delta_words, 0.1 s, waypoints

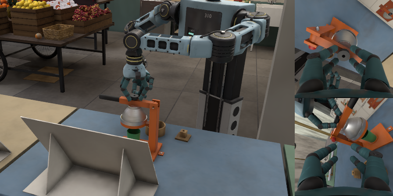R 2 509 1249, 16 26 -95, -47 87 16, 32, tips 18 -24 131, 19 24 131, -19 24 131, -19 -24 131. L -35 475 1109, 1 100 2, -98 2 -19, 27, tips 19 22 131, 19 -22 131, -19 -21 131, -19 22 131. Base. Camera 719, 1 40 92, 100 -3 0

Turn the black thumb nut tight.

R away 1 tipaway 0 close 1t500500500i500500500m500499500r500500500 L right 0 tipnear 1 ccw 37 tipright 1 open 1t500501500i500500500m500500500r500501500 B500500500
